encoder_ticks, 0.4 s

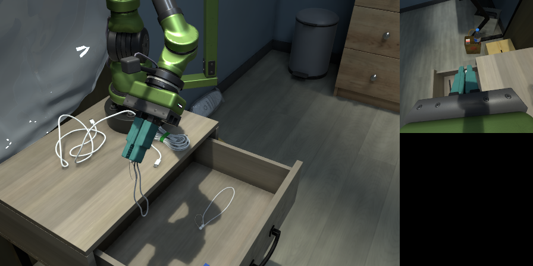R joints 21 3 40 135 -86 52 -75, 369 -26 707, 52 -51 -68, -70 -71 0, 6. Camera 900 -28 1133, -79 18 -59, 23 97 0
2287,2078,2504,3585,1069,2645,1198,6

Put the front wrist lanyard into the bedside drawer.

2270,2085,2516,3594,1059,2665,1222,0
